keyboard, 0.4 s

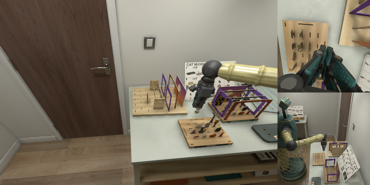R 348 505 531, -1 100 0, 13 0 99, 2. Base. Camera 672, 0 61 79, 100 0 0

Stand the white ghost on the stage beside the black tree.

> d50 f48 s19 q11 x2
